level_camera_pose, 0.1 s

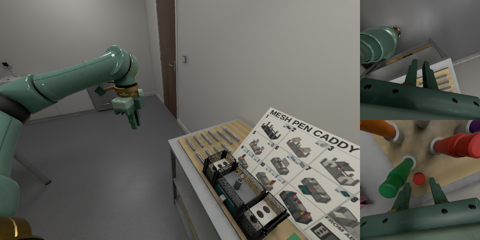R 744 454 -2, -1 100 -1, -17 1 98, 41. L -167 267 367, 0 100 0, 22 0 98, 13. Base. Camera 521, 0 56 83, 100 0 0
R686614250499600499483501598041 L458567342500600500522500598013 B500500500

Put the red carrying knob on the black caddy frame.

R686616249500600499483501598041
